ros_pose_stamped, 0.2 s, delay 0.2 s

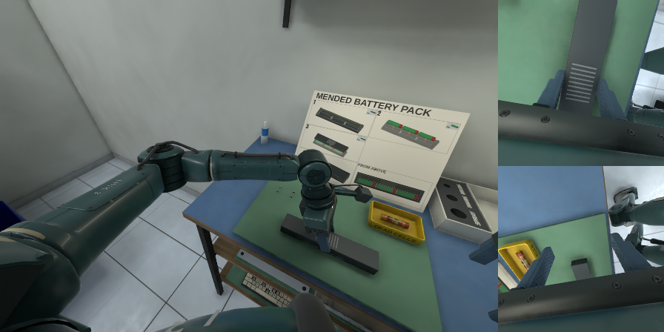R 316 -309 147, 1 0 -100, -97 25 0, 85. L 402 -98 39, -9 -37 -93, -97 24 0, 47. Base. Camera 110 24 466, 75 21 -63, 27 -96 0
right_pose: {position: {x: 0.3156, y: -0.3090, z: 0.1465}, orientation: {x: -0.612, y: 0.791, z: -0.001, w: 0.002}}
right_gripper: {position: 0.0848}
left_pose: {position: {x: 0.4021, y: -0.0985, z: 0.0390}, orientation: {x: 0.606, y: -0.772, z: 0.121, w: 0.150}}
left_gripper: {position: 0.0471}
base: {forward: 0.0000, left: 0.0000, turn_left: 0.000}

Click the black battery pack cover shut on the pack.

right_pose: {position: {x: 0.3167, y: -0.3089, z: 0.1462}, orientation: {x: -0.612, y: 0.791, z: -0.001, w: 0.002}}
left_pose: {position: {x: 0.4022, y: -0.0984, z: 0.0464}, orientation: {x: 0.606, y: -0.773, z: 0.118, w: 0.148}}
left_gripper: {position: 0.0371}
base: {forward: 0.0000, left: -0.0001, turn_left: 0.000}
